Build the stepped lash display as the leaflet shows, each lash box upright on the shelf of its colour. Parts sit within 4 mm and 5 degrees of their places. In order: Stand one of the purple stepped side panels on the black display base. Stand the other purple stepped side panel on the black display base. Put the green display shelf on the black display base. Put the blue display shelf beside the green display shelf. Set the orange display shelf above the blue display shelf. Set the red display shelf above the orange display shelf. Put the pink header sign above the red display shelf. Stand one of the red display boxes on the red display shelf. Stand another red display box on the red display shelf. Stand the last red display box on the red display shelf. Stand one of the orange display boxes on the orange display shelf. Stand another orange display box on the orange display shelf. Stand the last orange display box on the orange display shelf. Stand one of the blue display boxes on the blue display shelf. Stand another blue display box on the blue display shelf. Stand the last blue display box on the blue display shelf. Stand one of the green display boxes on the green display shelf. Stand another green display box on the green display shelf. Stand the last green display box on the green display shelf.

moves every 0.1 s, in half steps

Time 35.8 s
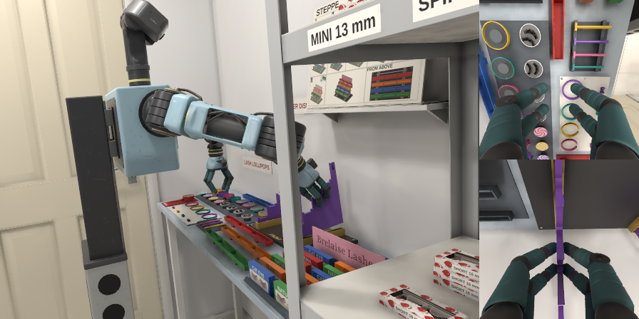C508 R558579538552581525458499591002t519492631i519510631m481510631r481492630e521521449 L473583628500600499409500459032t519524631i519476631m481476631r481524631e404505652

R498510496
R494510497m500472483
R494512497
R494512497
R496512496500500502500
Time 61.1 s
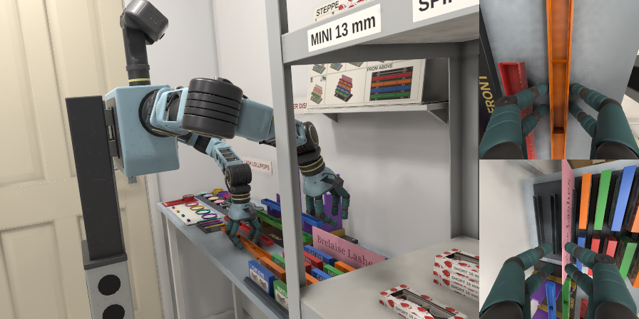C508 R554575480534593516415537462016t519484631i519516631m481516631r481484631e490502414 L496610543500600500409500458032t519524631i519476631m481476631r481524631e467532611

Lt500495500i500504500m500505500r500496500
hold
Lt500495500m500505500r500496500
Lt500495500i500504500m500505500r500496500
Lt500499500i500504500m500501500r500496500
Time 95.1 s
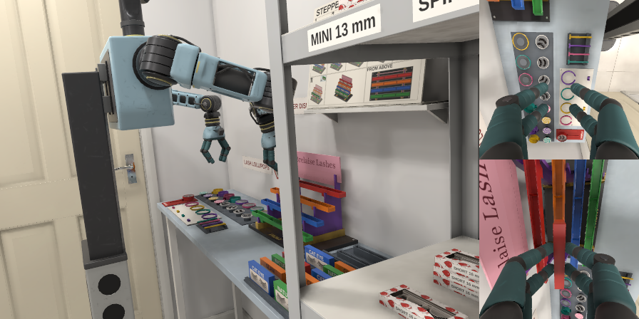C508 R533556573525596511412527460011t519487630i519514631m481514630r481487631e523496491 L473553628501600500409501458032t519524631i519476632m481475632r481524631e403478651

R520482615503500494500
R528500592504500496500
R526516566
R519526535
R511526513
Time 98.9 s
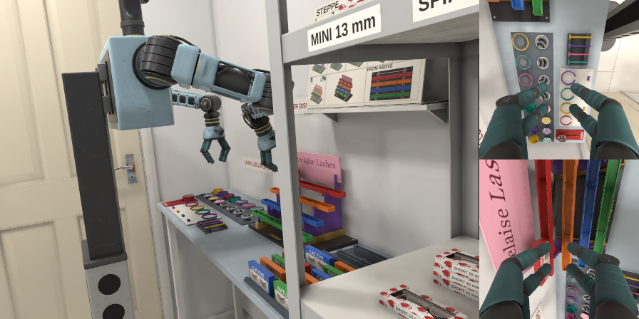C508 R533557577535592517417539461022t519481631i519519631m481519631r481480631e523497492 L473553628501600500409501458032t519524631i519476632m481475632r481524631e403478651

R495540372493500515500i500499500m500499500r500502499
R497542372491500515500r500501499e509502393
R497542372491502515500r500502500e503496395
R497542372491502515500t500504499i500494498m500495498r500506498
R497542372491502515500t500499500i500499500m500501500r500499500
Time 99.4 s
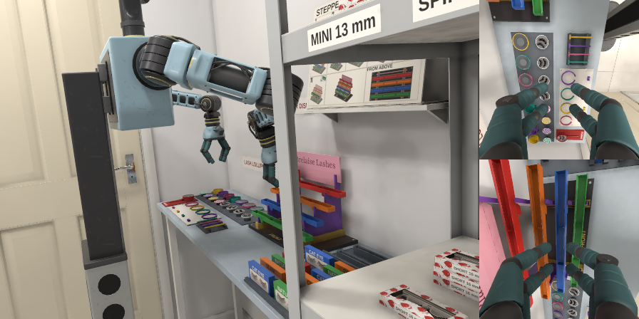C508 R531567548525596512413528460018t519482630i519517630m481517630r481484630e524498469 L473553628501600500409501458032t519524631i519476632m481475632r481524631e403479651

R497540372493500515500t500503499i500495499m500495499r500504499
R497540372493500515500t500499501i500502501m500502501r500498501
R497540372493500515500t500503499i500496499m500496499r500504499
R497540374491502515500t500499501i500501501m500502501r500498501
R497540374491502515500t500500501i500502501m500501501
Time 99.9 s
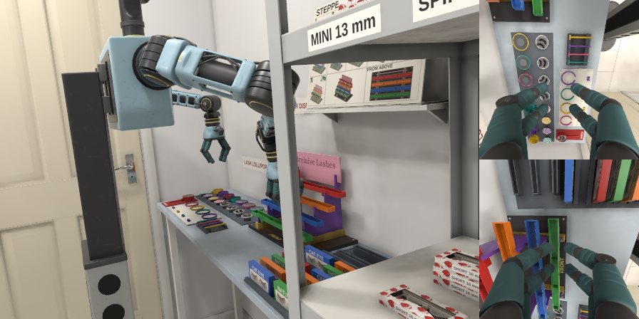C508 R530576520514599507410516459016t519483631i519515630m481516630r481485630e518495446 L473553628501600500409501458032t519524631i519476632m481475632r481524631e403479651

R497540374493500513500t500499501i500501501r500499501
R495540374493500513500t500501500i500501500r500499500
R495540376493500513500i500499500m500499500r500501500
R498540378493502513500i500501500m500499500r500500501
R498542386493500513500r500500501
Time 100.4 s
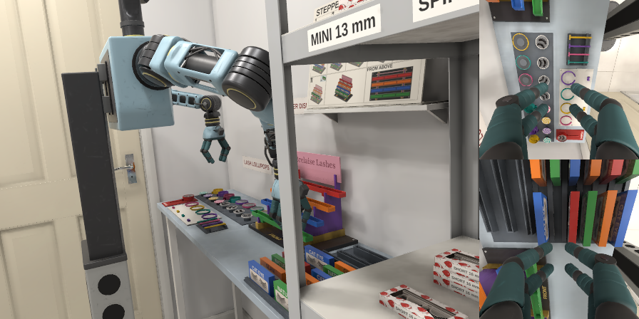C508 R529585493505600503409505459017t519483631i519516631m481516631r481484631e509490431 L473553628501600500409501458032t519524631i519476632m481475632r481524631e403479651

R498546408495500510500r500499500
R496546434495500506500r500500499e491494489
R499540462
R499532484
Ri500499500
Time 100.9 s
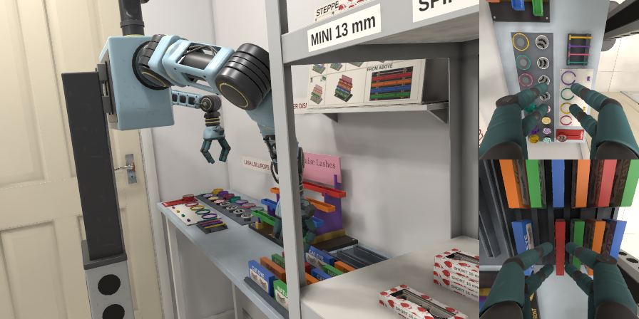C508 R529594482500600500409500459018t519483631i519517631m481516631r481484631e506489428 L474553628501600500409501458032t519524631i519476632m481475632r481524631e403479651

R498508500500500500500
hold
hold
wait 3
R498500502
hold
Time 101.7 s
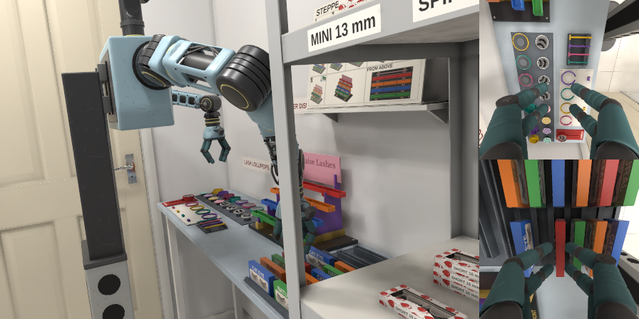C508 R529594482500600500409500459017t519483631i519516631m481516631r481484631e507490428 L474553628501600500409501458032t519524631i519476632m481475632r481524631e403479651

hold
R498498500
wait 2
R496510498500502500500
R494520497
R494530497
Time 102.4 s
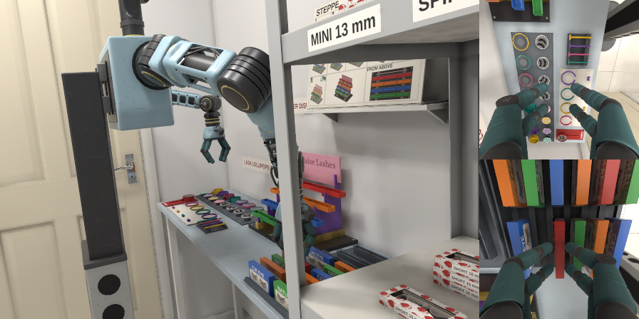C508 R529596482500600500409500460017t519483631i519516631m481516631r481484631e507491429 L474553628501600500409501458032t519524631i519476632m481475632r481524631e403479651

R496530498
R498526500
R498520500t500505500i500495500m500495500r500504500
R498512498
R498506498t500503500i500498500m500498500
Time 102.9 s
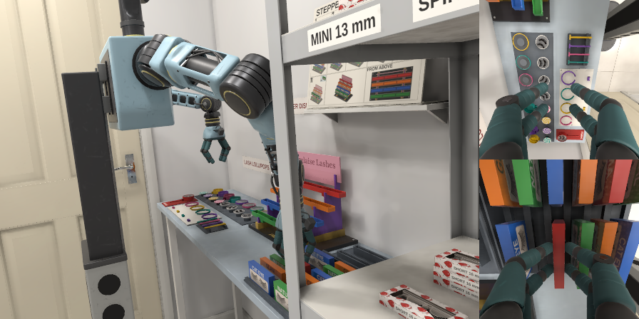C508 R529601482500600500409500460013t519485632i519515632m481515632r481485631e508494431 L474553628501600500409501458032t519524631i519476632m481475632r481524631e403478651

R498504500t500503499i500495498m500495498r500503499
R498502500t500507497i500489495m500489495r500509496
R498482500t500511495i500483492m500483492r500515493
R498456498m500484493
R498426498
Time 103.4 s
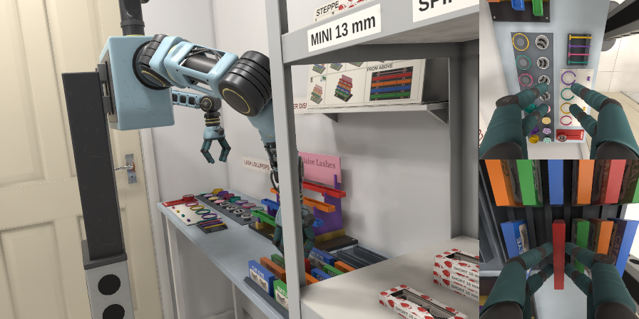C508 R529597482500600500409500460011t519486631i519513631m481513631r481486630e507492430 L474553628501600500409501458032t519524631i519476632m481475632r481524631e403479651

R498410502
R502406520
R508410542502500496500
R514424575503500494500
R519438601505500490500
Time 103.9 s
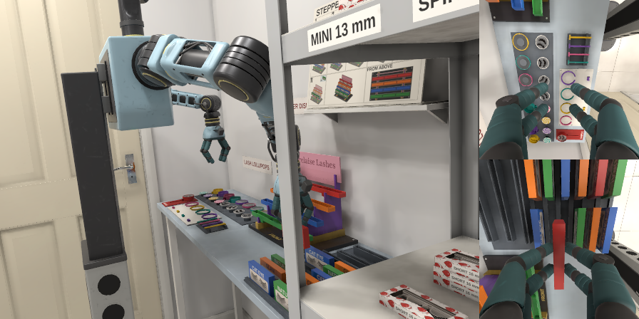C508 R530579491503600501409503460011t519486631i519513631m481513631r481486630e506486426 L473553627501600500409501458032t519524631i519476632m481475632r481524631e403479651

R520448617507500487500e549514558
R521450623507500485500
R523450623507498485500
R520452621507498487500
R522452621507498487500
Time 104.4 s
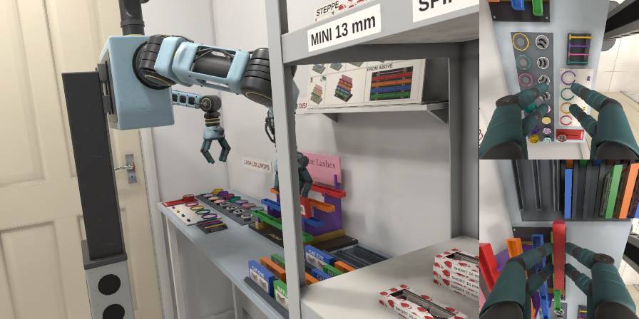C508 R536568517513599505410514459011t519486631i519513631m481513631r481486630e516490440 L474553628501600500409501458032t519524631i519476632m481475632r481524631e403478651

R520452621507500485500
R523452623507500485500
R523452623509500485500
R523452623509498485500e529496600
R524454620509498485500
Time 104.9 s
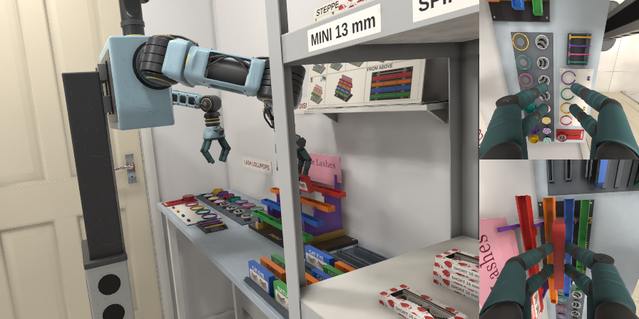C508 R542558544523597510412525460011t519486631i519513631m481513631r481486630e525492461 L474553628501600500409501458032t519524631i519476632m481475632r481524631e403478651

R528462618
R534474614505500492500
R536494595
R532514572
R522524540
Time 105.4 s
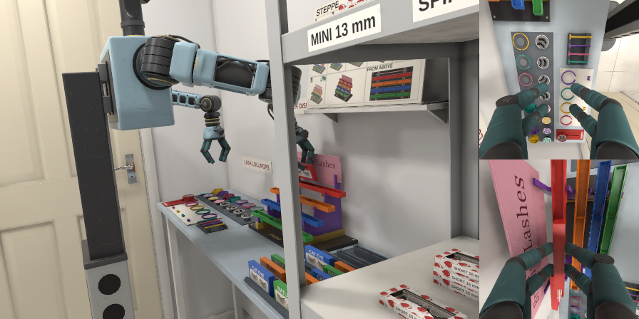C508 R549556566527595512413530460011t519486631i519513631m481513631r481486630e526492482 L473553628501600500409501458032t519524631i519476632m481475632r481524631e403478651

R509526515
R502518500
R499510494
hold
hold
hold
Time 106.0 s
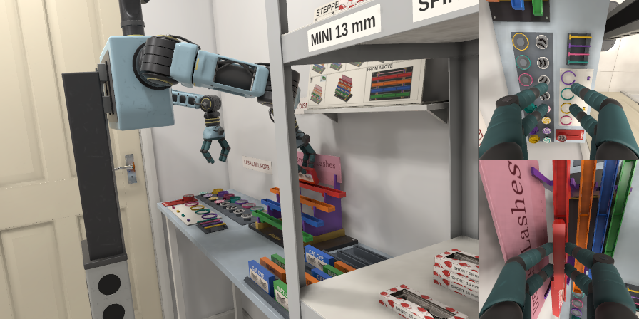C508 R550559567528595513413530460011t519486631i519513631m481513631r481486630e525493485 L473553628501600500409501458032t519524631i519476632m481475632r481524631e403478651

hold
hold
hold
R499498494
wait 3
R500508496
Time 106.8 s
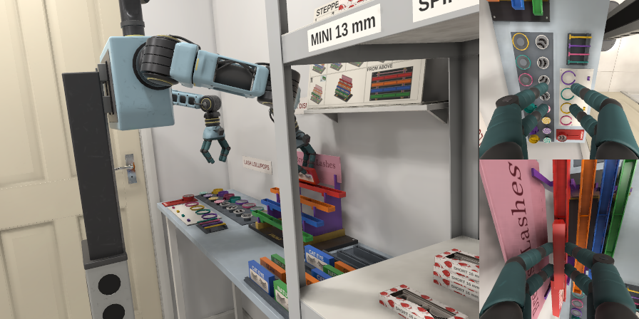C508 R550559567528595513413530460011t519486631i519513631m481513631r481486630e525493484 L473553628501600500409501458032t519524631i519476632m481475632r481524631e403478651

R499516494
R500520496
R502518496
R500512498
R500506496
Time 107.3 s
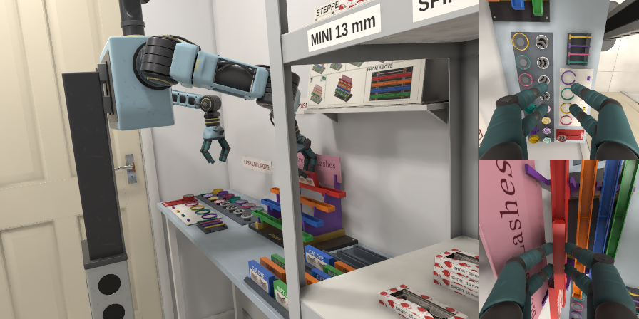C508 R551563566528595513413530460011t519486631i519513631m481513631r481486630e525495485 L473553628501600500409501458032t519524631i519476632m481475632r481524631e403478651

hold
hold
hold
R500500498502500496500t500505498i500492497m500492497r500507497
R502500500503500492500t500499500i500499500m500501500r500501500
R504500500505500488500t500498500i500502500m500502500r500498500
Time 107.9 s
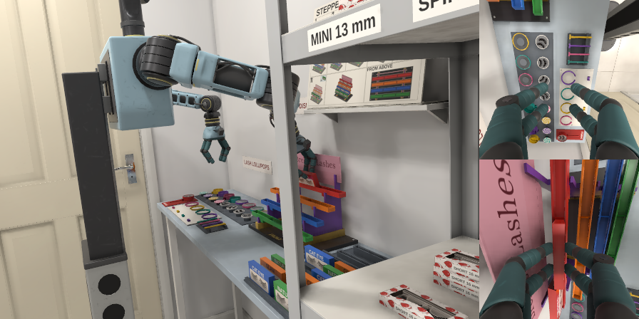C508 R551563566529595513414532460012t519485631i519514631m481514631r481485630e525495484 L473553628501600500409501458032t519524631i519476632m481475632r481524631e403478651

R506498501507500485500t500499500i500501500m500501500r500499500
R506492499507500485500t500498500i500502500m500502500r500498500
R502482498505500488500t500497500i500503500m500503500r500497500
R491468491503500492500t500497500i500503500m500503500
R478458478i500503500m500503500
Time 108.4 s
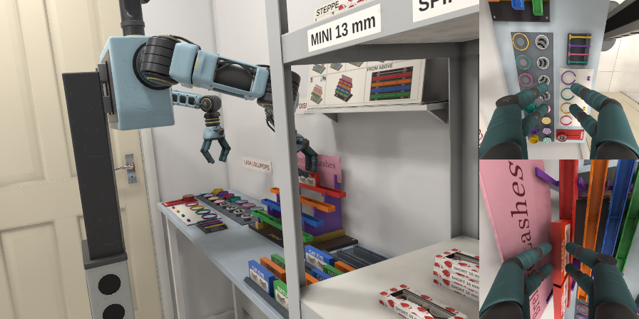C508 R552560567538591517417542462020t519482631i519518631m481518631r481482631e525495482 L474553628501600500409501458032t519524631i519476632m481475632r481524631e403478651

R460466449500500500500
R449482422498500504500i500501500m500501500
R453506396497500508500
R466522380495500510500
R477532373495500512500e485490397
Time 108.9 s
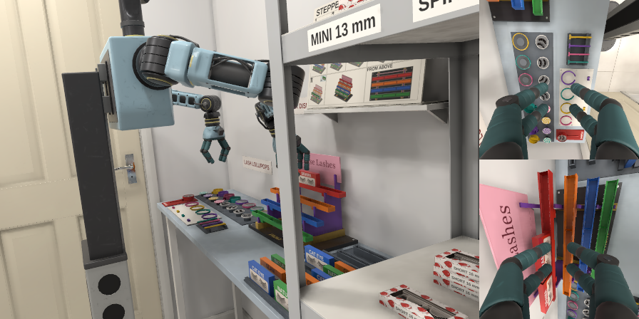C508 R544557554537592517417540462022t519481631i519519631m481519631r481481631e525493466 L473553628501600500409501458032t519524631i519476632m481475632r481524631e403478651

R481536373493500513500t500501500i500498500m500499500r500501500
R481536373493500515500i500499500r500500501
R481538371493500515500r500501500
R481536371493500515500
R481536373493500513500t500501500i500498500m500499500r500502500
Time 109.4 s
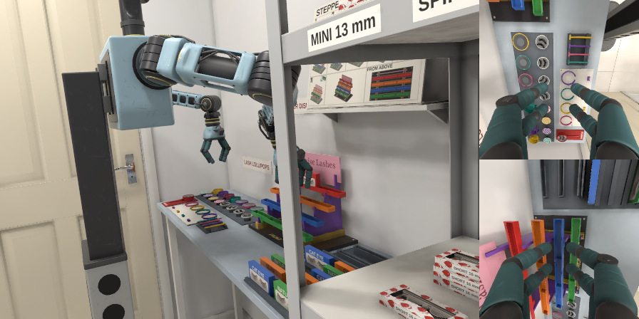C508 R539565524527596513413530460020t519482631i519518631m481518631r481481631e519490444 L474553628501600500409501458032t519524631i519476632m481475632r481524631e403478651

R481536375493502513500i500499500r500501500
R481536375493502513500i500498500m500499500r500501500
R481534375493502513500i500501500
R481534375493500513500i500501500
R481534375493500513500i500501500
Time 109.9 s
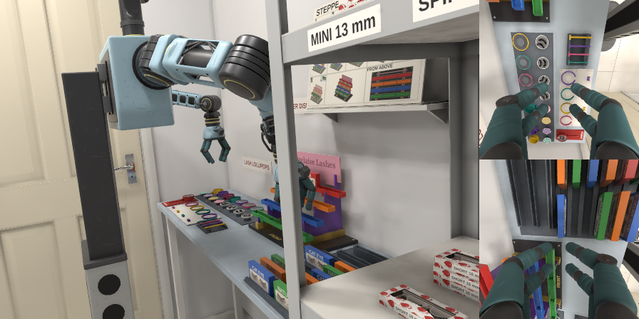C508 R535573497518598508411519459019t519482631i519518631m481518631r481482631e506485426 L474553628501600500409501458032t519524631i519476632m481475632r481524631e403478651

R483536375493500513500t500501500i500498500m500499500r500501500
R483536375493500513500i500499500
R483536375493500513500i500498500r500501500
R481534375495500512500i500500499
R481534375495500510500t500501500i500498500m500499500r500501500
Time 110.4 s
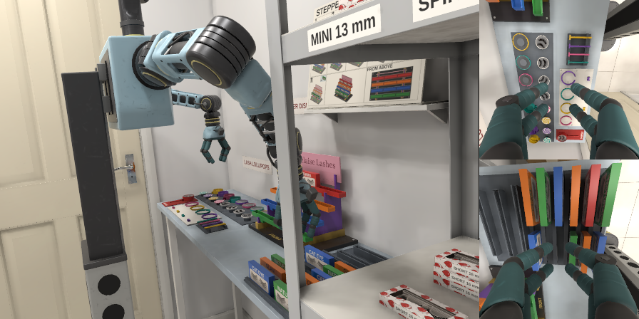C508 R531581470508600504409509459017t519483631i519516631m481517631r481483631e495478417 L474553628501600500409501458032t519524631i519476632m481475632r481524631e403478651

R483536377493500511500i500501500
R482538385493502511500i500500501
R486542407495502508500i500501500
R490542433497500506500t500499500
R493538462m500501500r500499500
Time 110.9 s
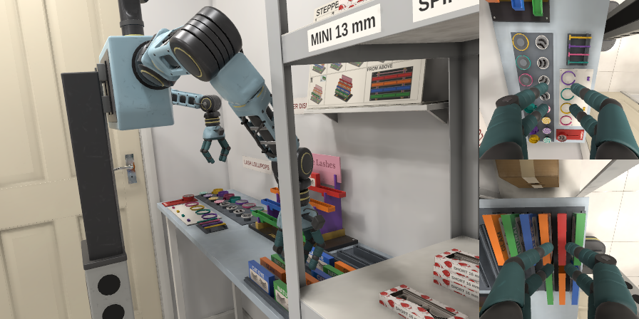C508 R527590447501600501409501459016t519484631i519517631m481516631r481484631e490476414 L474553627501600500409501458032t519524631i519476632m481475632r481524631e403478651

R497530484
R498518496
hold
hold
hold
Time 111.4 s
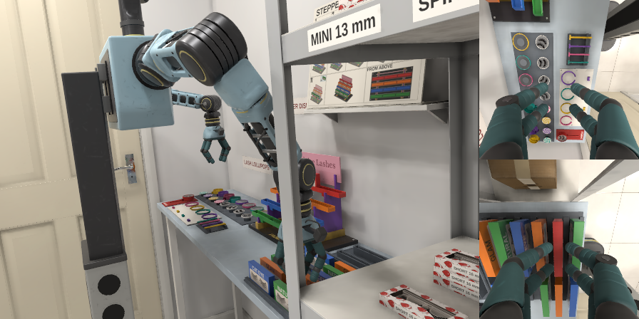C508 R527594445500600500409500458017t519483631i519517631m481517631r481483631e492478415 L474553627501600500409501458032t519524631i519476632m481475632r481524631e403478651

hold
hold
R498500502
R498500504
hold
hold
R498498500
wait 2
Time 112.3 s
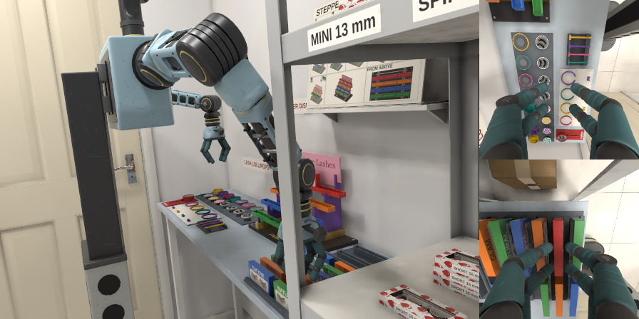C508 R527594446500600500409500459017t519483631i519517631m481517631r481483631e492478415 L474553627501600500409501458032t519524631i519476632m481475632r481524631e403478651

R498510500
R498522500500498500500
R498530500
R498530500
R498526500
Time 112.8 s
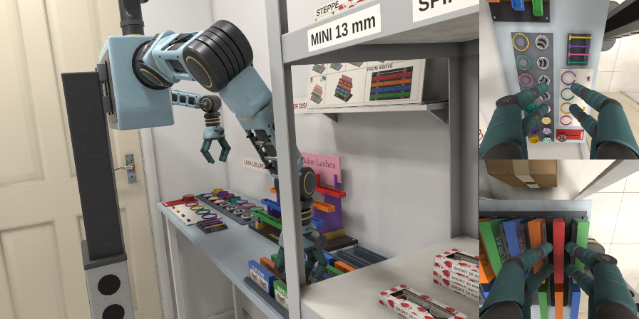C508 R527599446500600500409500458017t519483631i519517631m481517631r481483631e494481417 L474553628501600500409501458032t519524631i519476632m481475632r481524631e403478651

R498520500t500505500i500495500m500496500r500505500
R498512500
R498506500t500505500m500496500
R498504500t500502499i500496499m500496499r500503499
R498500500t500506497i500490496m500490496r500509496
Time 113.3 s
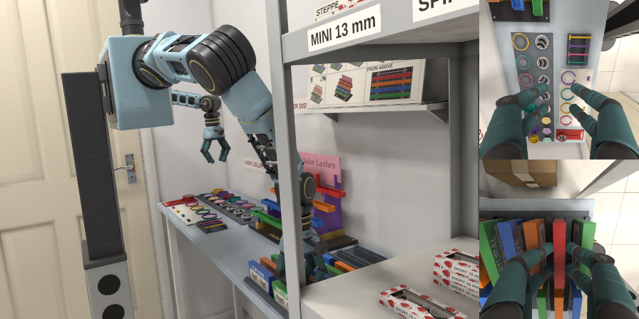C508 R527601446500600500409500458013t519486631i519515632m481515631r481486631e496482418 L473553628501600500409501458032t519524631i519476632m481475632r481524631e403478651

R498480500t500509495i500484492m500484493r500515493
R498456498t500510496i500483493r500515493
R498426498i500484493
R498410502
R504406522502500498500e458462476 Le500500498
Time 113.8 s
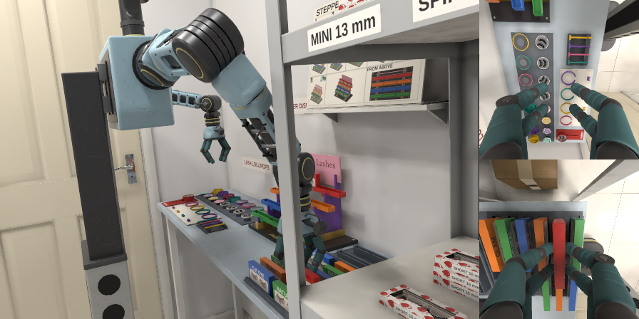C508 R527589446500600500409500458011t519487630i519514631m481514631r481487631e491476414 L474553627501600500409501458032t519524631i519476632m481475632r481524631e403478651

R512412545502500496500
R523428578505500492500
R531444600505500490500
R536454617507500487500
R538456621507500487500
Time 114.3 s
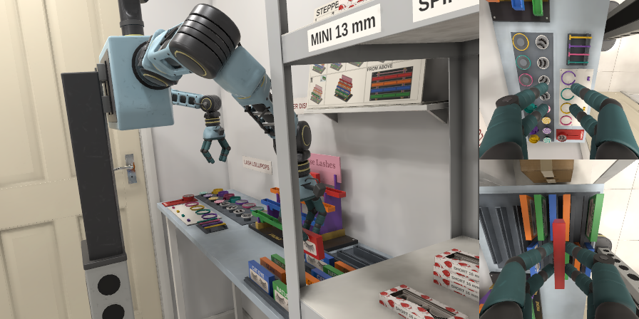C508 R534575464507600503410508458011t519487630i519514631m481514631r481487631e490475414 L474553628501600500409501458032t519524631i519476632m481475632r481524631e403479651

R539458623507500485500
R536458621507500485500
R536458621509500485500
R536458621509500485500
R536458621509500485500
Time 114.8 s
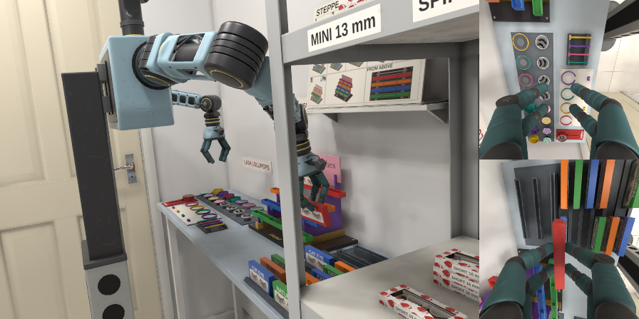C508 R543567491518598508411519459011t519487630i519514631m481514631r481487631e502481422 L474553628501600500409501458032t519524631i519476632m481475632r481524631e403478651

R536458621507500485500
R536458619507502485500e564518571
R536458621507502485500
R538458619507500485500
R538460621507500487500
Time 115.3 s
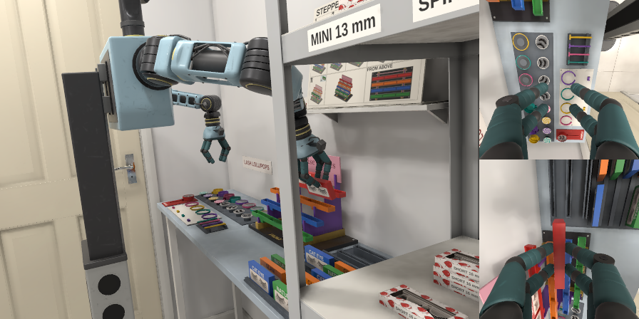C508 R552558517528595512413530460011t519487630i519514631m481514631r481487631e516485437 L474553628501600500409501458032t519524631i519476632m481475632r481524631e403479651

R540468619507500489500
R544478615505500492500
R540498597
R532514574
R520524540502500498500
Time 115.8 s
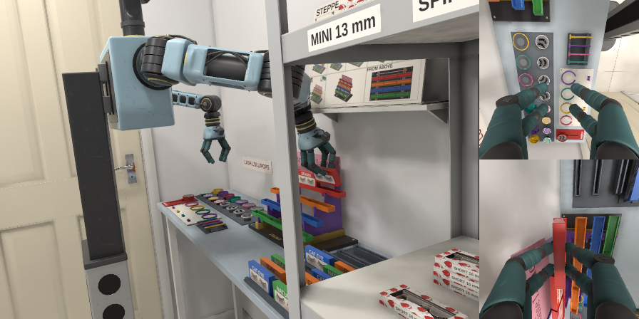C508 R561556539532594514415535461011t519487630i519514631m481514631r481487631e525488457 L474553628501600500409501458032t519524631i519476632m481475632r481524631e403479651

R507526515
R502520500
hold
hold
hold
hold
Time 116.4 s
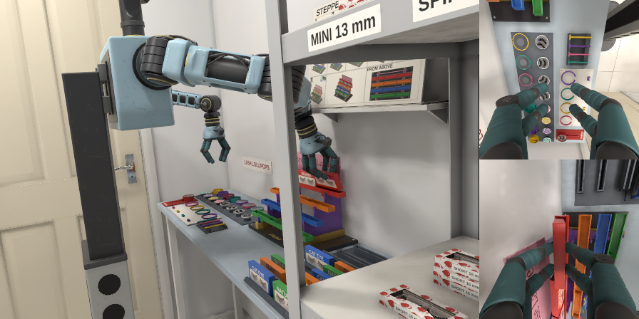C508 R562559540532594514415535461011t519487630i519514631m481514631r481487631e525490460 L473553628501600500409501458032t519524631i519476632m481475632r481524631e403479651

R500506498
R500514498
R500520498
R500520498
R500514498
